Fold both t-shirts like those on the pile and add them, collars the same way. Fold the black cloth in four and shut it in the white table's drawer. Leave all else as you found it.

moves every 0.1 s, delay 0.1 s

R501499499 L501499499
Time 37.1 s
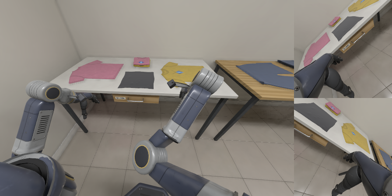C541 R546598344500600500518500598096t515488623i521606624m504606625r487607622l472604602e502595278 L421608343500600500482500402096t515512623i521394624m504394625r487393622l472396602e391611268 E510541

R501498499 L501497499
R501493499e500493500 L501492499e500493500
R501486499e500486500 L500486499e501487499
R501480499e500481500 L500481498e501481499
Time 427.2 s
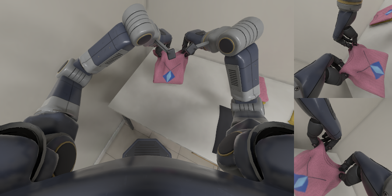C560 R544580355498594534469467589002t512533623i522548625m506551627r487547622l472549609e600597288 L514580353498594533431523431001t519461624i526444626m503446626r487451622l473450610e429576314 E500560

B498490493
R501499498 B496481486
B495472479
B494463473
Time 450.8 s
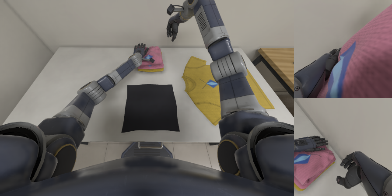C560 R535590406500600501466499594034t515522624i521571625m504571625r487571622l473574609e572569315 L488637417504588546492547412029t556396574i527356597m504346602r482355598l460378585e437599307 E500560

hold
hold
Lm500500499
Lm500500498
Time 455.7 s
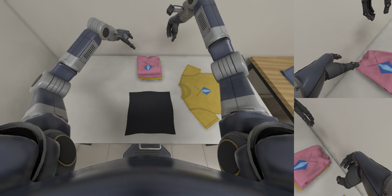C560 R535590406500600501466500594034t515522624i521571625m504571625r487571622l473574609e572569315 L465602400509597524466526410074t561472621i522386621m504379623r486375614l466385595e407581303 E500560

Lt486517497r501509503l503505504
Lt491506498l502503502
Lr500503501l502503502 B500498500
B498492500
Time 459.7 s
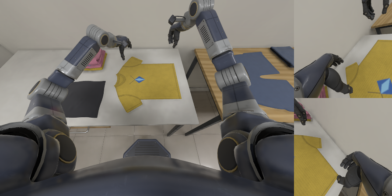C560 R539598395500600501467499594024t516529623i521567625m504569625r488569622l473572609e584583307 L465608387508598520464522409077t515497625i521406626m504404626r488404622l472403606e400588295 E500560

R508524468499501500500t499495501i500503500m500500501 L499518463496502502500t500489500i500511500m500512500r500512500l500509503e488513482
R508524468 L499518462496502502500t500489500i500511500m500512500r500511500l500515502e490513482
R509523468m500501500 L499517462496503502500t500490500i500511500m500512500r500512500l500514501e490513481
R509523467500501500500 L499517462496503501500t500491500i500512500m500512500r500512500l500511500e491513480
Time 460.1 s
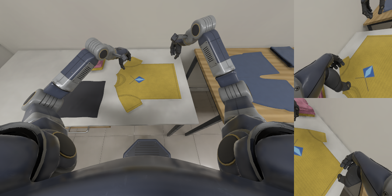C560 R542609381500600501469499595027t515526624i521568625m504569626r488569622l473572609e591595297 L464616370506599515460516410051t515486625i521420626m504419626r488418622l472418610e395594286 E500560

R509523467 L499517462496502501500t500491500i500506500m500508500r500510500l500504499e492513480
R509523468499501500500 L499517462496502502500t500497500i500506500m500506500l500504500e493512480
R509524468 L499518463496502502500t500496500m500504500l500503500e494512479
R509524468 L499518463496502502500t501494498i500506499m500503499e495512478
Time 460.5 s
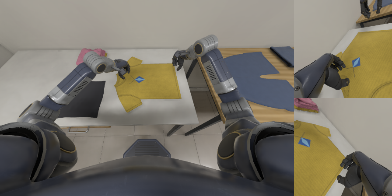C560 R546618369500600501470499595029t515525624i521569625m504569625r488569622l473572609e594604288 L464623356504599510457511410034t515477625i521429626m504429626r488430622l472426609e393598279 E500560

R508523468499501500500 L500517462496503502500t500498500i500501500m500501500e495511477
R508523468 L499517462496503502500e496511476
R509524467e498522463 L499518463496502501500e496510475
R509523467500501500500e494522461 L499518463496502501500i500499500
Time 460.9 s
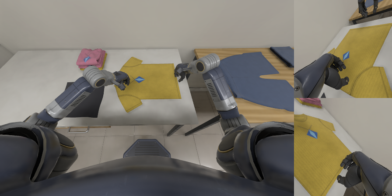C560 R550630353500600500471500596029t515525624i521569625m504569625r488569622l473572609e595617268 L464632337502600504454504412029t515475625i521432626m504431626r488430622l472428609e390605265 E500560

R508523470e488521461 L499518464496502502500
R506521478 L499518473
R504520486 L500519484
R502520489 L500519489
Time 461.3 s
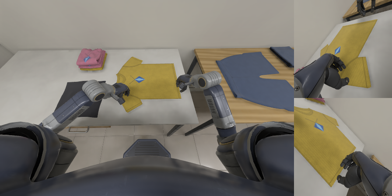C560 R553639343500600501472499596029t515525624i521569625m504569625r488569622l473572609e590624256 L463639325500600500452500412029t515475625i521431626m504431626r488430622l472428609e389608257 E500560

R502519491 L499519490
R501515494 L500515493
R500512497 L500512497
R500511499 L500511499
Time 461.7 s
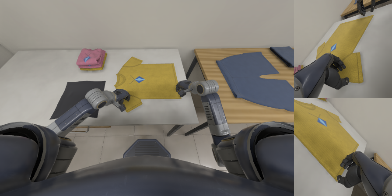C560 R554647340500600500472500596029t515525624i521569625m504569625r488569622l473572609e584628248 L463647321500600500452500412029t515475625i521431626m504431626r488430622l472428609e390610250 E500560

R501510499 L500511499
R500510499 L500511499
R500510499 L500509499
R500506499 L500505499
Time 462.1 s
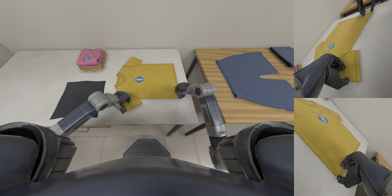C560 R554652339500600500472500596029t515525624i521569625m504569625r488569622l473572609e581630245 L463652321500600500452500412029t515475625i521431626m504431626r488430622l472428609e391611248 E500560

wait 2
L500500499
hold
R500500500 L500501499
R500501501 L501502500
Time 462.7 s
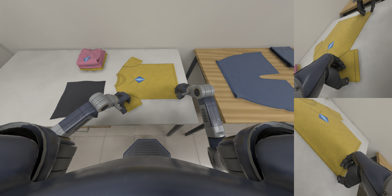C560 R554654339500600500472500596029t515525624i521569625m504569625r488569622l473572609e580630245 L463654321500600500452500412029t515475625i521431626m504431626r488430622l472428609e391611247 E500560

R500502501 L501503500
L501503500
R500502500 L500503499m500499500
R500503500 Lt500499499
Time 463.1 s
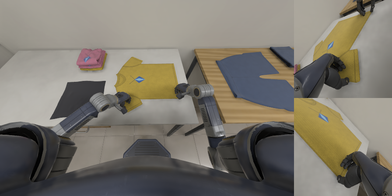C560 R554654340500600500472500596029t515525624i521569625m504569625r488569622l473572609e580630245 L464654321500600500452500412029t515476625i521432625m504432625r488430622l472428609e391612248 E500560

R500503500
Ri500501501 Li500499500
hold
Rm500502501
Lm500498500
Ri500502501 Lm500498501
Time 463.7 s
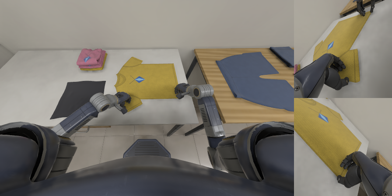C560 R554655341500600501472499596028t515525624i521567625m504568625r488569622l473572609e580630245 L464655322500600500452501412028t515475624i521432625m504432625r488430622l472428609e391612248 E500560

Rt500504500i500497501m500497501r500496500l500496500 Lt500497501i500502501m500503501r500505500l500504500
R500503500t500505500i500495500m500496500r500495500l500495500 L501502500i500504501l500505500
R500504501i500494500m500495500r500495500l500495500 L501503501t500496500i500505500m500505500r500506500l501506500
Rt500504500i500493499m500495500r500495500l500495500 L501503501t500494500i500507500m500505500r500506500l501506500
R501503500t500504500i500494500m500495500r500495500l500495500 L501503500i500507500m500505500r500506500l500506500
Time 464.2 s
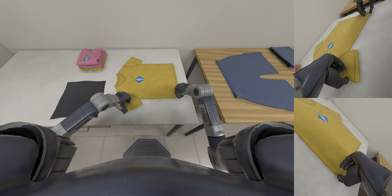C560 R554655341500600501472499596020t515529624i521563626m504564625r488564622l472567609e580630246 L464654322500600501452501412021t515472625i521436626m504436625r488436622l472434609e392612248 E500560

R500503500t500504500i500494500m500495500r500495500l500495500 L501503500t500495500i500506500m500505500r500506500l500506500
R500503500t500504500i500495500m500495500r500494500l500495500 L500503500t500494500i500507500m500505500r500506500l500506500
R501504500t500504500i500494500m500495500r500494500l500495500 L500503500t500494499i500507499m500505500r500506500l500506500
R501504501t500505500i500493500m500495500r500494500l500495500 L501503500t500494499i500508499m500505500r500506500l500506500
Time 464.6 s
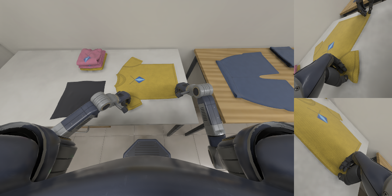C560 R554654342500600501472499596009t515534624i521557626m504558625r487557622l472560609e581630247 L464654323501600501452501412008t515466625i521443626m504442625r488444622l472442610e392612249 E500560

R500503501t500505500i500493499m500495500r500494500l500495500 L501503501t500494500i500507499m500505500r500506500l500506500
Rt500505500i500492498m500495500r500494500l500495500 Lt500496500i500506499m500505500r500506500l500506500
Rt500506500m500495500r500494500l500495500 L500503499t500495500i500506499m500505500l500505500
R501503499t500507500m500495500l500495500 L500504499t500498499m500505500r500503499
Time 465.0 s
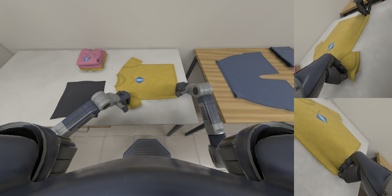C560 R553654343500600501472499596000t515537625i521551626m504552625r487550622l472554609e582630248 L465654324500600500452500412000t515462625i521449626m504448625r487451622l472449610e392613250 E500560

Rt500505499i500498500m500499500l501496500 Lm500506500
Rt501518493i499491496m500495497 L499503499t502483494i499508497m500504498
Rt503531486i498484493m501492496 L499503499t504469488i498514494m501506496
Rt504538480i497481490m501489494 Lt506460480i497519490m501508494
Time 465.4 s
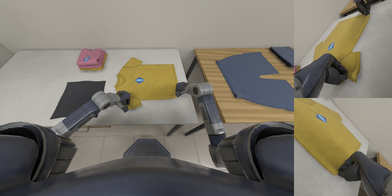C560 R553654343500600501472499596000t515541625i521546624m504550625r487547622l473549609e582630248 L465654324500600500452500412000t514462625i521451625m504451625r487453621l472451610e392613251 E500560

Rt505536481
Lm501509495
Li498515492
Lt506467482
hold
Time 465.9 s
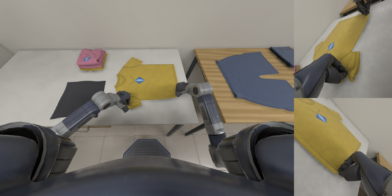C560 R554654343500600501472499596000t515542625i522548625m506550625r487547622l473549609e582630248 L465655324500600500452500412000t513457624i521454624m504448625r487453621l472451610e393613251 E500560

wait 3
R500496500500500501500 L500492502501499499500
R500489500501500501500 L500481505502499499500
R500485501503500501500 L500475506502499499500
R500483500503500501500 L500473504502498499500
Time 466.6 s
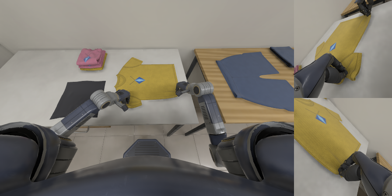C560 R554652343499600501472499596000t515542624i522548625m506550625r487547622l473549609e583629248 L465651325501600502453502412000t513456623i521454624m504448626r487453621l472451610e392612251 E500560

R501483500502500500500 L499474504503498499500
R500484500502500500500 L500474505503499499500
R500485500503500501500 L500474506502499499500
R500484501503500501500 L500475506502498499500
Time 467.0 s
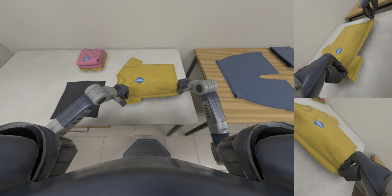C560 R554645344499600505472495596000t515542624i522548625m506550625r487547622l473549609e584628250 L464639327502600505455506411000t513456623i521454624m504447626r487453621l472451610e392611255 E500560

R500484501502500501500 L500475505502498499500
R500484500502500501500 L500474505502498499500
R500484500503500501500 L500474505503498499500
R500484500503500501500 L500475505503499499500e496489514
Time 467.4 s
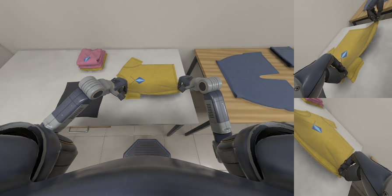C560 R553638344497600509472491596000t515542624i522548625m506550625r487547622l473549609e586627251 L464628330504600508457509410000t513456623i521454624m504447626r487453621l472451610e391609261 E500560

R500484500 L500475505503499499500e496488515
R500486500502500501500 L499476505502498499500e498490515
R500491500 L500485503501499499500e499494509
hold
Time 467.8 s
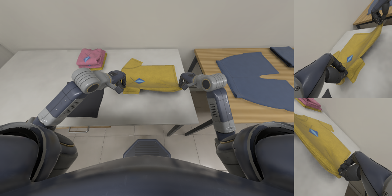C560 R553632345496599512472487595000t515542624i522548625m506550625r487547622l473549609e588626253 L464617333505599512460513409000t513456623i521454624m504447626r487453621l472451610e390604267 E500560

hold
hold
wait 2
R500501500 L500501499
hold
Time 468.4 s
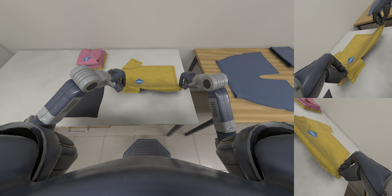C560 R553631345495599513472487595000t515542624i522548625m506550625r487547622l473549609e589626253 L464616333506599512460514409000t513456623i521454624m504447626r487453621l472451610e390604268 E500560

hold
hold
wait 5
R501487498502500500500e507496504 L499486499502499499500
R501475496504500500500e511493507 L499474500503499499500
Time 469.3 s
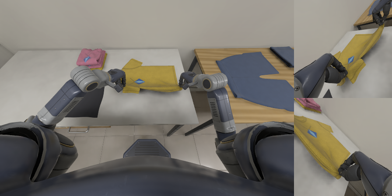C560 R553631345495599513473487595000t515542624i522548625m506550625r487547622l473549609e588626253 L464616333506599513460514409000t513456623i521454624m504447626r487453621l472451610e390604268 E500560

R500470495504500501500e511492508 L500470500504499499500
R500471496504500501500e510491509 L500470499504499499500
R501471496504500501500e511490510 L500470499504499498500
R501471496504500501500 L500470500504499498500
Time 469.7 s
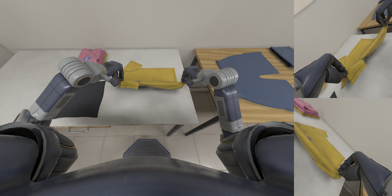C560 R553618344495598519473480594000t515542624i522548625m506550625r487547622l473549609e593622256 L464602334507598519462520410000t513456623i521454624m504447626r487453621l472451610e389599273 E500560

R500471496504500501500 L499469500503499499500
R500471496504500501500 L499470500503499499500
R500472496504500501500 L500470500504499498500e497481511
R500471496504500501500 L500470500504499498500
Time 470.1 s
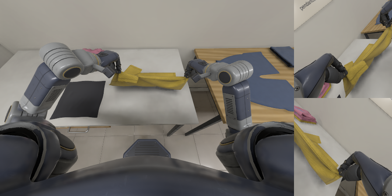C560 R554605343493597525473474593000t515542624i522548625m506550626r487547622l473549609e598618261 L464589335509597524464526410000t512455623i521454624m504447626r487453621l472451610e388592278 E500560

R501471496504500501500 L499470500504499499500
R500471496504500501500 L499470500504499499500
R500471496503500501500e512482512 L500470500504499498500
R501472495503500501500e512481511 L500470499503499498500
